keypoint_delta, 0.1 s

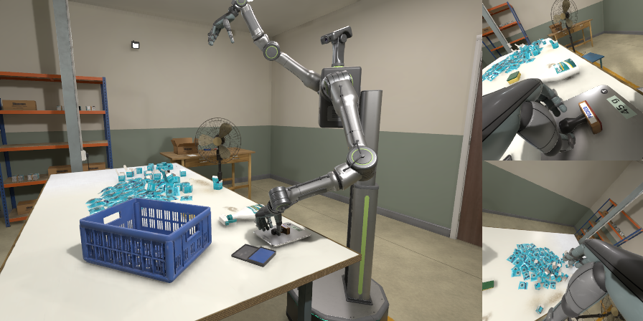R -115 -424 1669, 0 100 0, -97 0 25, 114, tips 18 -13 147, 25 124 148, 5 125 149, -15 125 145, -33 123 122. L 145 505 1143, 19 95 23, 51 11 -86, 46, tips 18 -24 148, 25 -88 150, 5 -87 149, -15 -89 145, -32 -91 130. Camera 1310, 0 17 99, 100 0 0

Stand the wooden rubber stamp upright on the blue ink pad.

R500500500500500500500500500 L502510501497500504502501496t500500500i500500499r500500500l500500500
